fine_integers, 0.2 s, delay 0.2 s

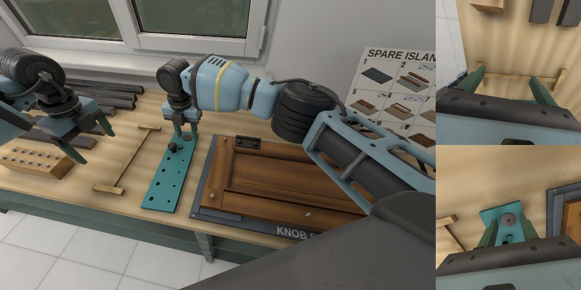R 627 -41 33, 0 0 -100, -48 -88 0, 46. L 594 211 94, 1 0 -100, 82 -58 0, 95. Base. Head -17 49. Camera 205 -23 438, 63 -20 -75, -30 -96 0
62704,-4094,3275,30408,-7795,-19,4571,59385,21142,9372,27902,14409,95,9452,0,0,0,-3002,8494

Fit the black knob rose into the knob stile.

62694,-4090,2532,30399,-7802,0,4571,59383,21154,9371,27901,14410,95,9452,2,9,-1,-2999,8494
